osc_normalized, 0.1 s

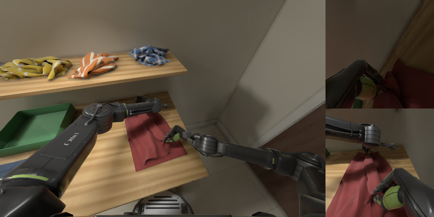R 396 -25 71, -4 71 -70, 100 6 0, 0, tips 14 35 125, 22 49 125, 4 50 127, -12 48 122, -27 49 109. L 664 162 49, 15 56 -82, -90 -26 -34, 0, tips 14 -39 125, 21 -54 126, 4 -54 126, -12 -47 122, -28 -49 109. Base. Head 0 46. Camera 104 -1 605, 69 0 -72, 0 -100 0

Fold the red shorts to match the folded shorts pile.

[0.000, 0.000, 0.000, 0.007, 0.000, 0.000, 1.00, 0.000, 0.000, 0.000, 0.000, 0.000, 0.000, 0.000, 0.000, 0.000, 0.000, 0.000, 0.000, 0.000, 0.000, 0.000, 0.000, 0.000, 0.000, 0.000, 0.000, 0.000, 1.00, 0.000, 0.000, 0.000, 0.000, 0.000, 0.000, 0.000, 0.000, 0.000, 0.000, 0.000, 0.000, 0.000, 0.000, 0.000, 0.000, 0.000, 0.000, 0.000, 0.000]
